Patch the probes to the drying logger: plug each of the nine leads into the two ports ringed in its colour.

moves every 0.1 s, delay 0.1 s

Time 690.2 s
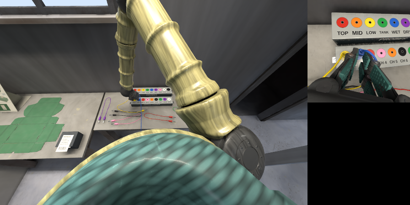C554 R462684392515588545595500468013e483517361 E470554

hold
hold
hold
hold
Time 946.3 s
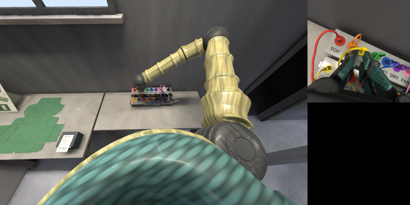C554 R472679412493588547599499517013e577563387 E470554

R506497512
Re504502499
hold
hold
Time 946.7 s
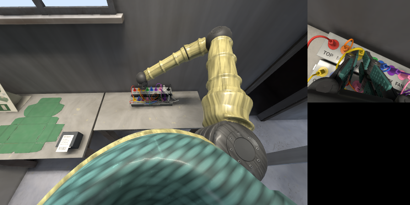C554 R474677416493588547599499517013e580562386 E470554

hold
hold
R500502500
R500504500
R500507499
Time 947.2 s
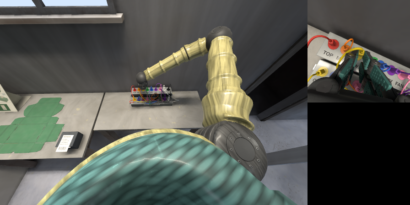C554 R474678416493588547599499517013e580562386 E470554

R500509499
R500508499
hold
hold
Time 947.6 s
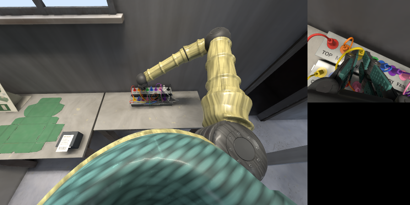C554 R474679416493587549599498517013e579563387 E470554

hold
hold
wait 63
R500502500
R500497500
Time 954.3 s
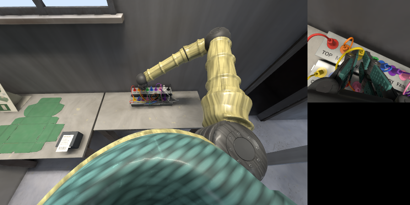C554 R474679416493587549599498517013e579563387 E470554

R500495499501500503500
R500494497504500505500
R500498497
R499503499501500501500
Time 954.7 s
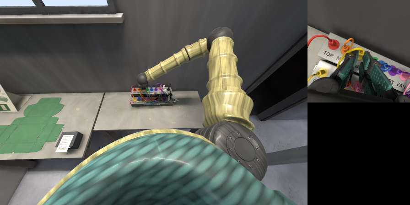C554 R475677415490586550599502517013e582563386 E470554

R498509500
R499511499
R500507499
hold
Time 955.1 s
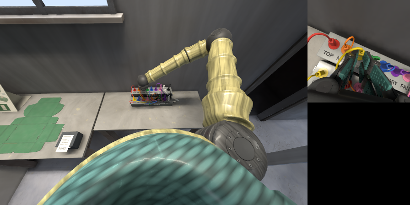C554 R475680415489586551599502517013e581564386 E470554

hold
R500501500493500499500e501498500
R501501500486500498500
R500501500484499497500
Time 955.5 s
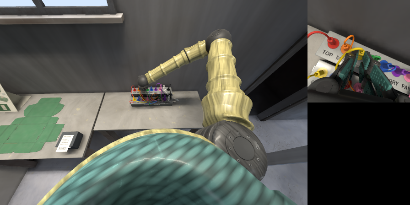C554 R475682415490587548599502517013e581565386 E470554

R500503499485499497500
R499509498490500498500
R500515498495500499500e495509502
R500518498
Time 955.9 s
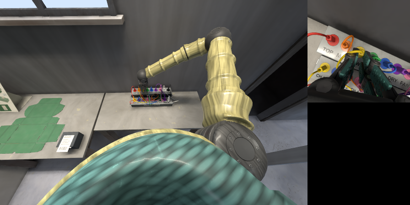C554 R475684416492595531599502517013e579563387 E470554

R500522498
R500522498
hold
hold
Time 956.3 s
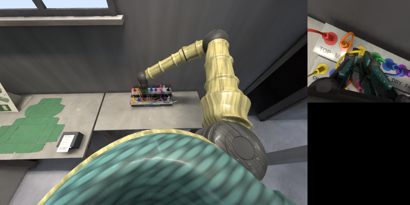C554 R474687416493595531599502517014e578566388 E470554

R500505498
R500501498497500500510
R500500498
hold
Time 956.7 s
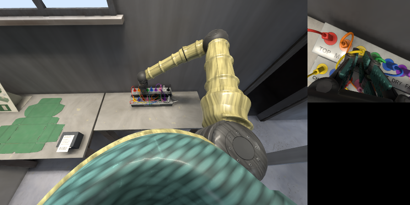C554 R475688415493595530599502517018e578565387 E470554

hold
R500499497
R501497489
R503492481
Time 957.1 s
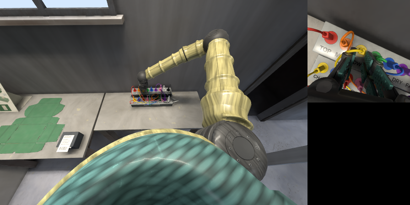C554 R475687415493595529599503517023e579565387 E470554

R503480481e511492496
R503468485e514487494
R503463489e515483493
R503464489500500500540e513483493
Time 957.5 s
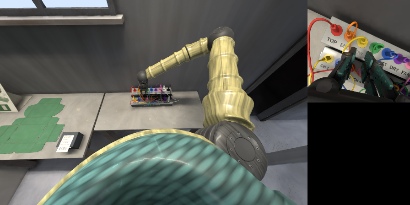C554 R476679408492595529599503517023e583561385 E470554

R506468488503504501540e518487492
R512473486506508502540
R520478482509510503540
R527481479510512504540
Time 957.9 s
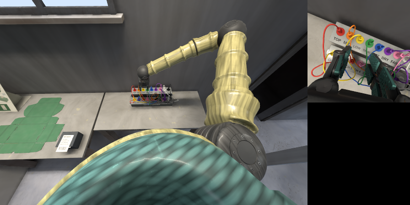C554 R479664403492594534599504511059e591554382 E470554

R532486477511513505540e535509486
R534491477511512505535
R536498477511513504500
R534504478510512504500
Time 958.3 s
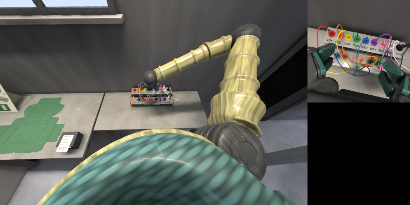C554 R492657393493586550599511494111e605557375 E470554

R525512483509510503500
R516517489507508502500
R507513495
hold
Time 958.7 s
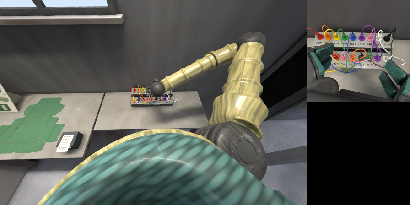C554 R504661386497579561597518481112e611564373 E470554

hold
hold
hold
hold
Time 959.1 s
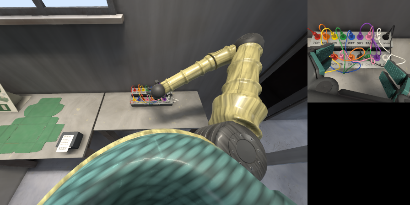C554 R504663386498579562596518480112e611564373 E470554

hold
hold
hold
hold
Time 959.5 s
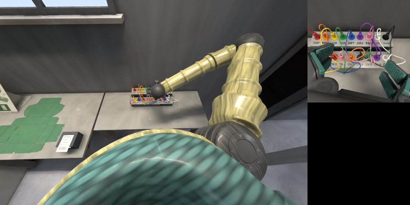C554 R504663386498579562596518480112e611564373 E470554

hold
hold
hold
hold
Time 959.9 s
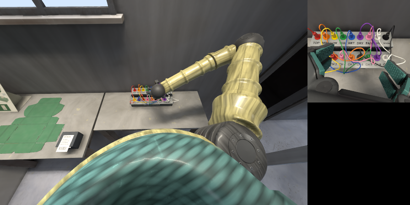C554 R504663386498579562597518481112e611564373 E470554

hold
hold
hold
hold
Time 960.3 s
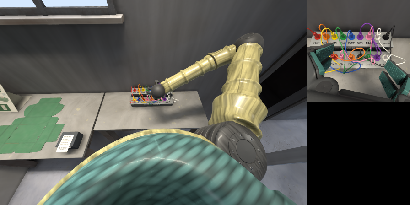C554 R504663386498579562597518481112e611564373 E470554

done
